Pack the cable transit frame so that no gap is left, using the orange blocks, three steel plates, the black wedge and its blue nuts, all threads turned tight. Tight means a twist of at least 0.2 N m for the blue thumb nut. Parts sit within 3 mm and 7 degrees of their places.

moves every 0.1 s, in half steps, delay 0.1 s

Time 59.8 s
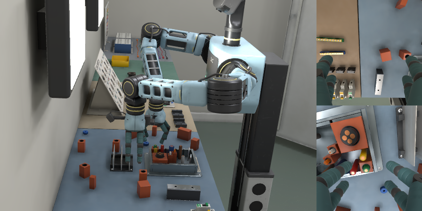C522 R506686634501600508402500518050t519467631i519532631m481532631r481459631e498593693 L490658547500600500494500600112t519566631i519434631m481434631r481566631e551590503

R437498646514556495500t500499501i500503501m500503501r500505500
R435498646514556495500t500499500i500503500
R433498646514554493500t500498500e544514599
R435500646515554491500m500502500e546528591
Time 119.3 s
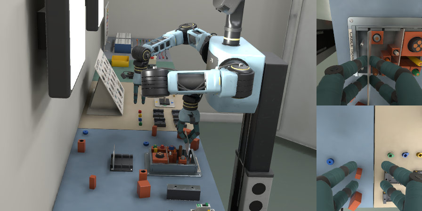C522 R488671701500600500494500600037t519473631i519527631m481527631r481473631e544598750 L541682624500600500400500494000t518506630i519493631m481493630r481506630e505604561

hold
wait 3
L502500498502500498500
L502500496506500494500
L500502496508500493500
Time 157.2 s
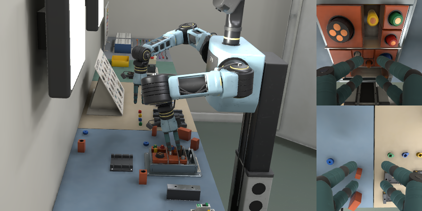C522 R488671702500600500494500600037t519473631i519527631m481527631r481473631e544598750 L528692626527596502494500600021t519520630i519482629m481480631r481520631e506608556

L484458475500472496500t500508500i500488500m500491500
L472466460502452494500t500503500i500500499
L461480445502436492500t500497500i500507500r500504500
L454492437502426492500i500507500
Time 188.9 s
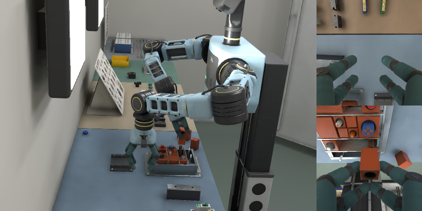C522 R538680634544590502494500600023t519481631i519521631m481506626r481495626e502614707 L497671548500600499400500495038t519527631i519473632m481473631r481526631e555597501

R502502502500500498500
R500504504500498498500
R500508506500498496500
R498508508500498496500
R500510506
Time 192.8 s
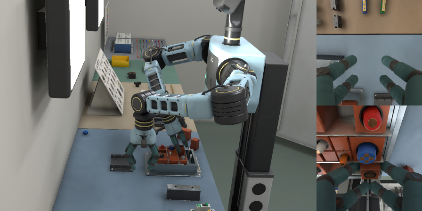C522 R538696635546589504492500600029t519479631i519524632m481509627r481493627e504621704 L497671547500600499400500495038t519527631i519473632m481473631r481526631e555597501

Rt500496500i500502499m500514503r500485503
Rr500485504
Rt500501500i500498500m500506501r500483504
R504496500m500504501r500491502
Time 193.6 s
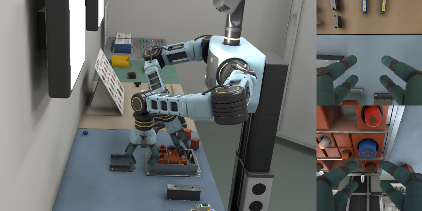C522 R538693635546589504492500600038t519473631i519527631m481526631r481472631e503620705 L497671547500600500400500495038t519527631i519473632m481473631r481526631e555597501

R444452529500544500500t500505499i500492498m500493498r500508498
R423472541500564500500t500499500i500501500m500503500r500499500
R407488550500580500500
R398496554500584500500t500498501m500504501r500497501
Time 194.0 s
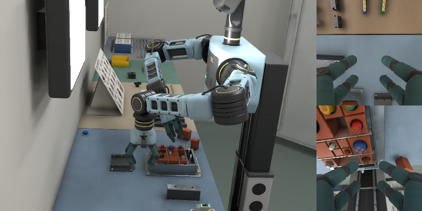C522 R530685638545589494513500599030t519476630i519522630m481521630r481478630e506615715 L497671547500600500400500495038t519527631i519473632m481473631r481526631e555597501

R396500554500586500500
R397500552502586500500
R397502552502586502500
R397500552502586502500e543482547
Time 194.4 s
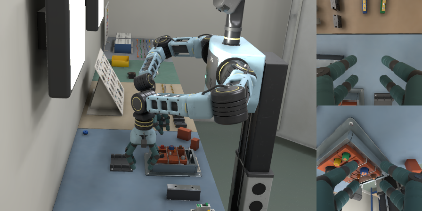C522 R512684646537589473559500581034t519474631i519525631m481525631r481475631e516612730 L497671548500600500400500495038t519527631i519473632m481473631r481526631e555597501

R399500552502584502500
R399500552500584502500
R397500550500586502500
R397500550500586502500
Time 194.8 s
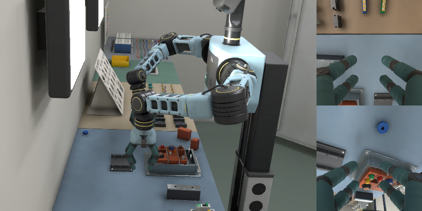C522 R492684656517589458593500537034t519474631i519525631m481526631r481475631e524610739 L497671548500600499400500495038t519527631i519473632m481473631r481526631e555597501

R399500550502586500500
R399500550502586500500
R397500548502586502500
R397500546502586502500
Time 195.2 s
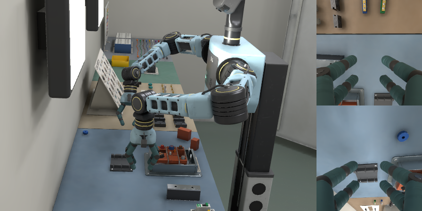C522 R476685663498589455600499493034t519474631i519525631m481526631r481475631e526609740 L497671548500600499400500495038t519527631i519473632m481473631r481526631e555597501

R397498546502586502500e485496489
R397498546502586502500e479494485
R397498546502586502500e469496476
R397500544502586502500e464498470
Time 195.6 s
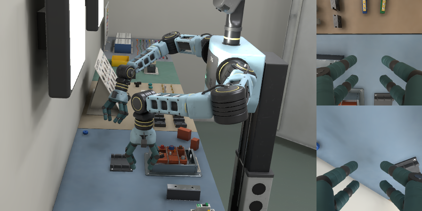C522 R457685671477590463584499446034t519474631i519525631m481526631r481475631e525609739 L497671548500600499400500495038t519527631i519473632m481473631r481526631e555597501

R397500544502586502500
R397500542502586502500
R401504540502586500500
R410514536502582500500
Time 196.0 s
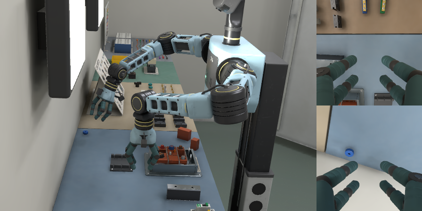C522 R439685679462590479548500412035t519474631i519525631m481526631r481475631e518609734 L497671548500600499400500495038t519527631i519473632m481473631r481526631e555597501

R426534529502564502500
R447554521502544502500
R471568512
R488566505
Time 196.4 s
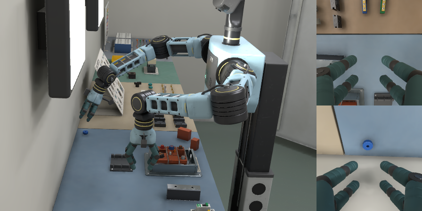C522 R425690685457590495510500400035t519474631i519525631m481526631r481475631e511612724 L497671548500600499400500495038t519527631i519473632m481473631r481526631e555597501

R500548500
hold
hold
hold
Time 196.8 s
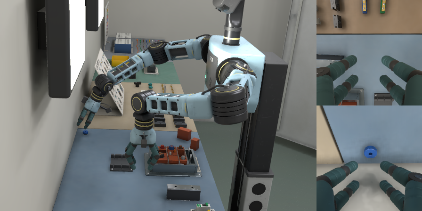C522 R423699686457590498506500400035t519474631i519525631m481526631r481475631e509617720 L497671548500600499400500495038t519527631i519473632m481473631r481526631e555597501

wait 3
R502498500
hold
hold
R500510498
R498524498498502500500
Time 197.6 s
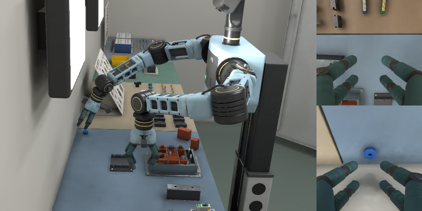C522 R423699686456590498506500400035t519474631i519525631m481526631r481475631e509617720 L497671548500600499400500495038t519527631i519473632m481473631r481526631e555597501

R498532496
R498532498
R500528498e495512482
R502526500e495510484
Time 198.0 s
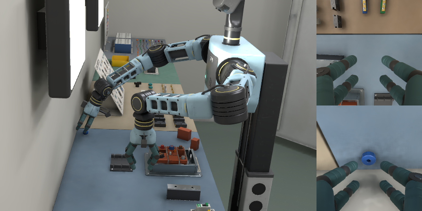C522 R423704685457590497505500400035t519474631i519525631m481526631r481475631e509620717 L497671548500600499400500495038t519527631i519473632m481473631r481526631e555597501

hold
hold
hold
R502500502t500505500i500496500m500495500r500505500
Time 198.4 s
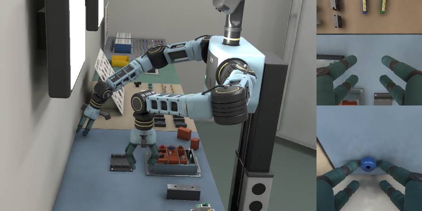C522 R423707685457590497505500400035t519474631i519525631m481526631r481475631e508621715 L497671548500600499400500495038t519527631i519473632m481473631r481526631e555597501

hold
Rt500505500r500505500
Rt500506500i500496500m500495500r500505500
Rt500505500i500496500m500495500r500505500
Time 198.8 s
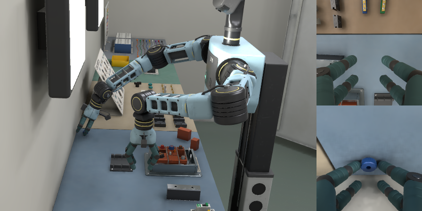C522 R423707685457590497505500400026t519480631i519522631m481521631r481479631e508621715 L497671548500600499400500495038t519527631i519473632m481473631r481526631e555597501

Rt500506500m500495500r500505500
Rt500501500i500501500m500495500r500505500
Rm500495500r500505500
Rm500495500r500505500
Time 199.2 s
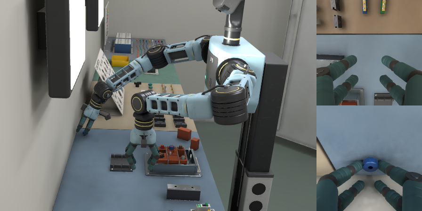C522 R423707685457590497505500400022t519483632i519521631m481516631r481485631e508621715 L497671548500600499400500495038t519527631i519473632m481473631r481526631e555597501

Rm500495500r500505500
Rm500495500r500505500
Rm500495500r500505500
Rm500495500r500505500
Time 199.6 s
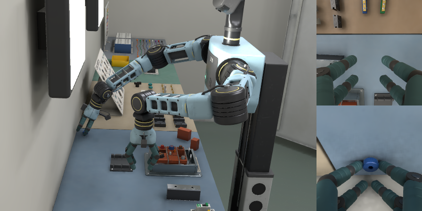C522 R423707685457590497505500400023t519483632i519522631m481509631r481491631e508621715 L497671548500600499400500495038t519527631i519473632m481473631r481526631e555597501

Rm500495500r500505500
Rt500504498i500496499m500497498r500504498
Rt500509497i500489497m500490495r500510495
Rt500513495i500482494m500484491r500517490
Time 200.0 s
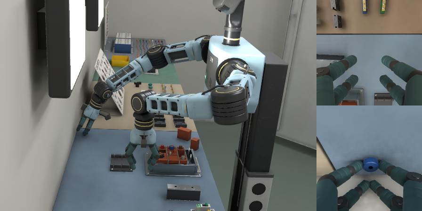C522 R423707685457590497505500400022t519484631i519521631m481507631r481494631e508621715 L497671548500600499400500495038t519527631i519473632m481473631r481526631e555597501

Rt500512495i500480493m500483490r500517490
R504494500t500512495r500517490
R504480500m500483491
R508464500t500511496i500480492
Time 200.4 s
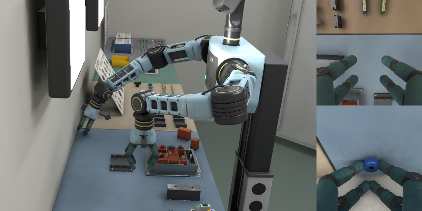C522 R423706685457590497505500400019t519486630i519521631m481506630r481495630e508620716 L497671548500600499400500495038t519527631i519473632m481473631r481526631e555597501

R526458498
R550460495
R583472491
R609484489
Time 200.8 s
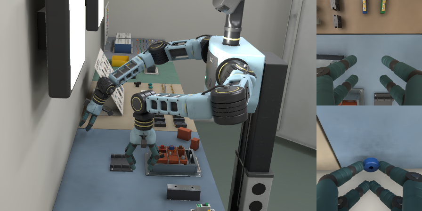C522 R429700684456590498505500400019t519486630i519520631m481506630r481495630e511616723 L497671548500600499400500495038t519527631i519473632m481473631r481526631e555597501

R623494488e546482563
R629498486
R631500484
R633500484
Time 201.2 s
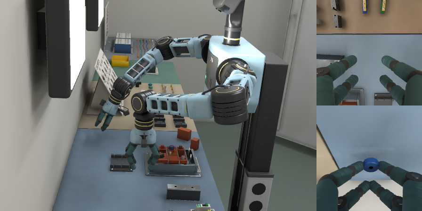C522 R447699682456590498505500400019t519486630i519520631m481506630r481495630e517614732 L497671548500600499400500495038t519527631i519473632m481473631r481526631e555597501

R631500484
R627500486e546502535
R611508487e533500524
R589520490e523508513
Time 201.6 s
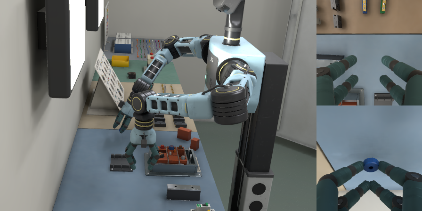C522 R468699680456590497505500400019t519486630i519520630m481506630r481495630e526614739 L497671548500600499400500495038t519527631i519473632m481473631r481526631e555597501

R559532494e516520505
R532536496e510528499
R514528499
hold
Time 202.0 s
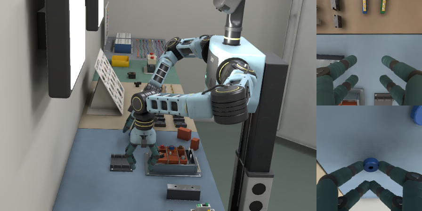C522 R478704679456590497505500400019t519486630i519520630m481506630r481495630e530617741 L497671548500600499400500495038t519527631i519473632m481473631r481526631e555597501

hold
hold
hold
R502504500
R502506500
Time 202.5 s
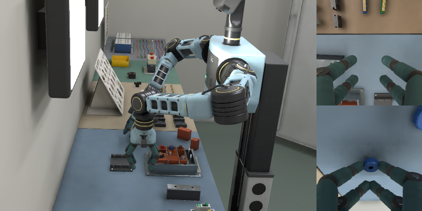C522 R478705679457590497505500400019t519486630i519520630m481506630r481495630e530618741 L497671548500600499400500495038t519527631i519473632m481473631r481526631e555597501

R502510500
R502508500t500508497i500485495m500487494r500513494
R502506502t500503499i500495499m500496498r500504498
Rt500499500i500501500m500501500r500499500
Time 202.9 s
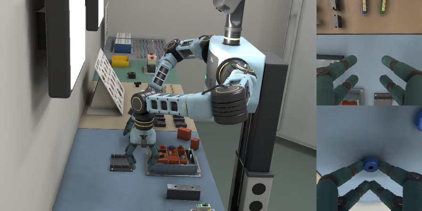C522 R478707679457590497505499400019t519485630i519520631m481506630r481495630e530619740 L497671548500600499400500495038t519527631i519473632m481473631r481526631e555597501

Rt500497500i500503500m500503500r500497500
R502500500t500495500i500505500m500505500r500495500
Rt500489500i500511500m500516500r500483500
Rt500492500i500508500
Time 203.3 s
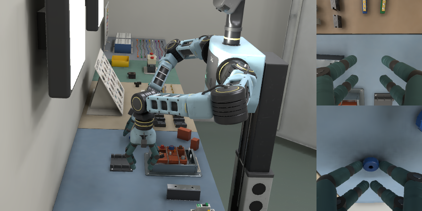C522 R478707679457590497505500400027t519481631i519524631m481510630r481491631e530619740 L497671548500600499400500495038t519527631i519473632m481473631r481526631e555597501

Rt500495500i500503500m500513500r500486500
Ri500496500m500507500r500493500
hold
R502496500
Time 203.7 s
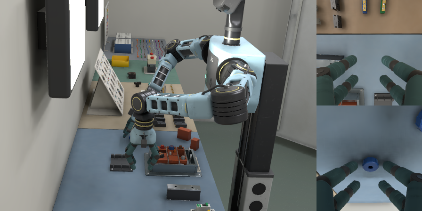C522 R478707679457590497505500400038t519475631i519528631m481524631r481476631e530619740 L497671548500600499400500495038t519527631i519473632m481473631r481526631e555597501

R502480500e512502507
R504462500t500496500i500503500m500505500r500495500e519498513
R508446502
R518438505500500496500
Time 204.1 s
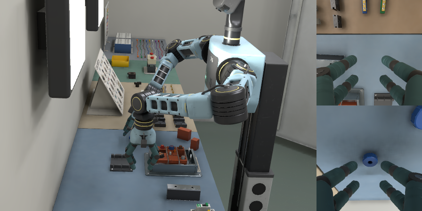C522 R478702679457590497505499400039t519472631i519528631m481528631r481473631e532618742 L497671548500600499400500495038t519527631i519473632m481473631r481526631e555597501

R539432510501500480500i500502500
R565428516502498462500
R587422519503498448500
R597424520504498442500
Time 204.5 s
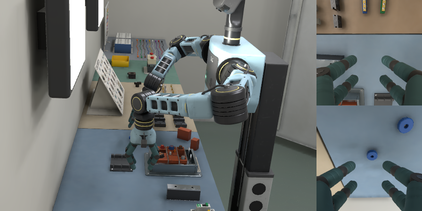C522 R485692681468595498505500400042t519471631i519529631m481529631r481471631e535614745 L497671548500600499400500495038t519527631i519473632m481473631r481526631e555597501

R589434520503498448500
R571448514503498458500
R546468509502498472500
R524484505
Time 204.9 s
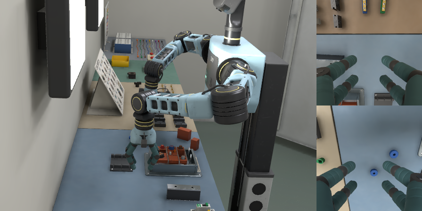C522 R500682684495600499506500400042t519471631i519529631m481529631r481471631e540609748 L497671548500600499400500495038t519527631i519473632m481473631r481526631e555597501

R508494502500500494500
hold
hold
hold
B496500500
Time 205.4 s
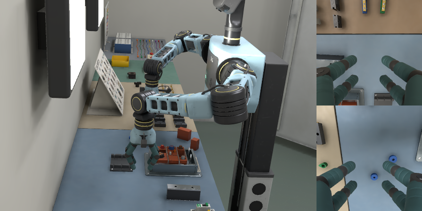C522 R501680684500600500507500400042t519471631i519529631m481529631r481471631e540608748 L497671548500600499400500495038t519527631i519473632m481473631r481526631e555597501

B484500500
B468500500
B454500500
B447500500
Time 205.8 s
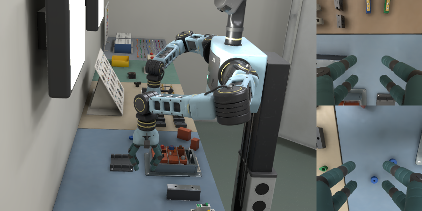C522 R509681684500600500507500400042t519471631i519529631m481529631r481471631e552608749 L504671548501600499400501495038t519527631i519473632m481473631r481526631e567597502

B446500500
B453500500
R490504499 B466500500
B483500500
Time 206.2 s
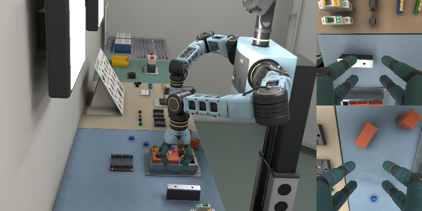C522 R531680686499600499507500400042t519471631i519529631m481529631r481471631e568608750 L527670550499600499400499495038t519527631i519473632m481473631r481526631e583597503

hold
hold
hold
hold
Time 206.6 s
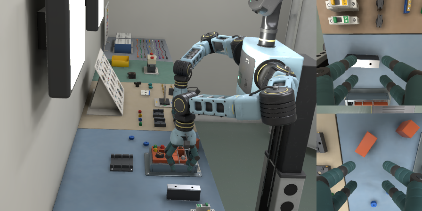C522 R534681686500600500507500400042t519471631i519529631m481529631r481471631e572608750 L529671550500600499400500495038t519527631i519473632m481473631r481526631e587597504

hold
hold
hold
hold
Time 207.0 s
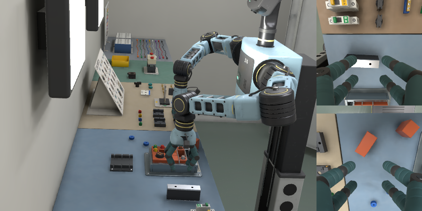C522 R534680686499600500507500400042t519471631i519529631m481529631r481471631e573608750 L530671550500600499400500495038t519527631i519473632m481473631r481526631e587597503

hold
hold
hold
R508502502500472500500
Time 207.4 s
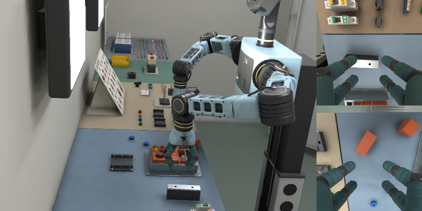C522 R534681686500600500507500400042t519471631i519529631m481529631r481471631e573608750 L530671550500600499400500495038t519527631i519473632m481473631r481526631e587597503

R510508503500444500500
R510512503500422500500
R512514503500416500500
R512514505500414500500
